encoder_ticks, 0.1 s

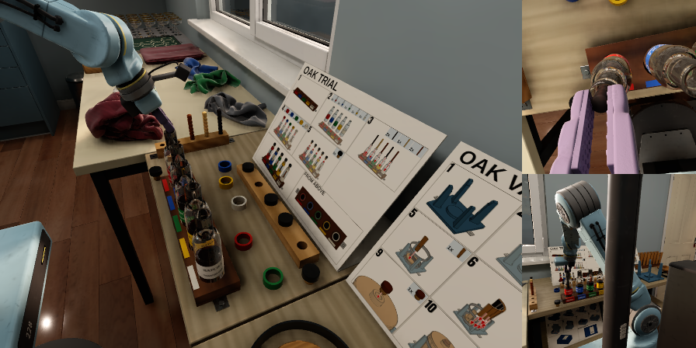R joints -80 30 -77 117 33 43 147, 508 148 188, 42 1 -91, 1 -100 0, 11. Torso joints 405. Base. Camera 460 -444 477, 33 73 -60, 91 -41 1
1142,2385,1169,3383,2425,2533,3723,11,405,0,0,2048

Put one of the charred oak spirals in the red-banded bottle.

1142,2385,1169,3382,2424,2535,3723,0,405,0,0,2048
